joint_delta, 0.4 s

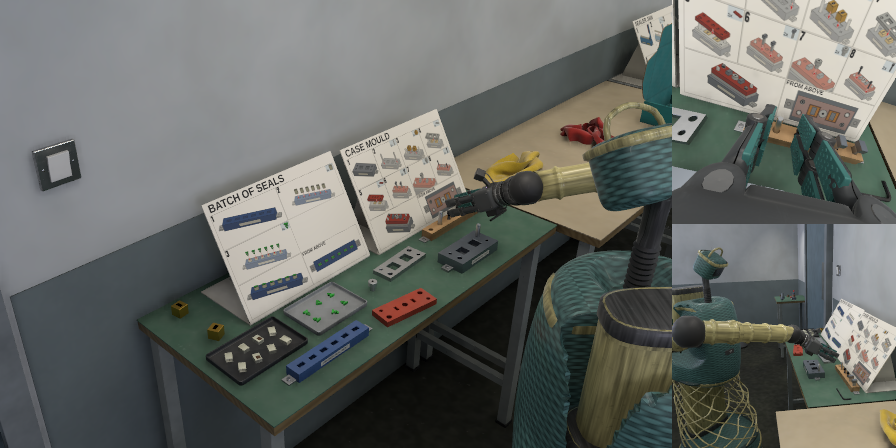R joints 110 25 73 113 48 38 72, 756 188 104, 59 61 -53, 71 -70 0, 31. Torso joints 431. Base. Camera -988 535 1058, 86 -1 -50, 0 -100 0

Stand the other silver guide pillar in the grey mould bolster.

R479463500453484493502500 B500500500
